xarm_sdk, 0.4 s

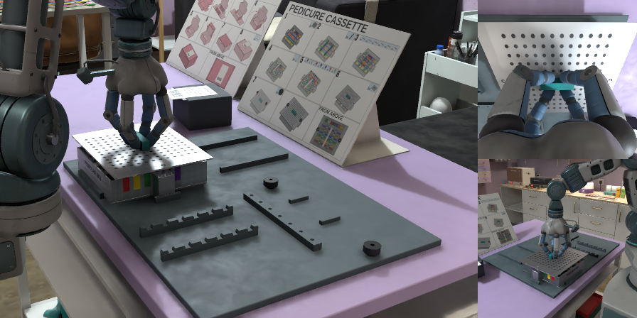R 421 83 92, 1 1 -100, 70 71 1, 20, tips 0 -19 155, 20 0 156, 0 20 156, -20 0 156. Base. Camera -19 -1006 544, 48 79 -39, 86 -51 2
arm.set_servo_cartesian([421.5, 82.9, 92.0, 179.2, 0.0, 135.3])
arm.set_gripper_position(106)
arm.move_thumb(0.0, -19.4, 155.4)
arm.move_index(19.5, 0.0, 156.2)
arm.move_middle(0.0, 19.5, 156.4)
arm.move_ring(-19.6, 0.0, 156.0)
base.move(0.0, 0.0, 0.0)

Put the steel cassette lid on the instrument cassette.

arm.set_servo_cartesian([421.5, 82.6, 82.5, 179.2, 0.0, 135.3])
arm.set_gripper_position(26)
arm.move_thumb(0.0, 10.1, 135.0)
arm.move_index(-26.1, 0.0, 117.3)
arm.move_middle(0.0, -26.2, 117.3)
arm.move_ring(25.1, 0.0, 118.1)
base.move(0.1, 0.0, 0.0)
